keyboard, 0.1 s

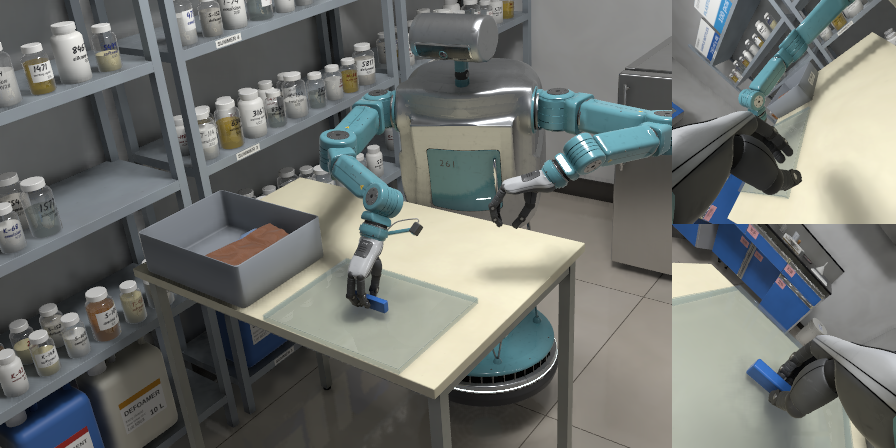R -35 920 1483, 0 100 0, -64 0 -77, 10, tips 15 34 123, 21 59 125, 4 59 124. L 293 811 1580, -30 95 3, 95 31 -9, 22, tips 15 -28 125, 21 -65 125, 4 -66 125. Base. Camera 953, -5 44 90, 99 12 0

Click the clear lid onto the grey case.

R> r1 x10 L> x1
